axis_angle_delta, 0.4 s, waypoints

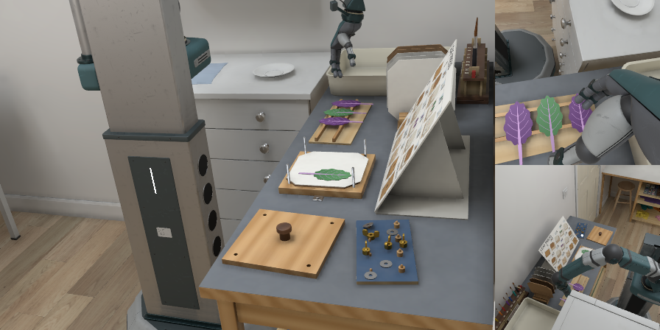R 241 -474 146, -55 -21 -81, 56 62 -54, 79, tips 15 0 124, 21 93 125, 4 94 125. Base. Camera -1466 -842 711, 83 35 -44, 33 -94 -12

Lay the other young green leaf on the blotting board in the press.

position: -0.7 0.3 -0.5; rotation: 0.48 -0.06 0.88 12.7; gripper: 9.6; thumb: 0.0 -1.2 -0.2; index: 0.0 1.0 0.0; middle: 0.0 1.2 0.0
base: 0.0 0.0 0.0
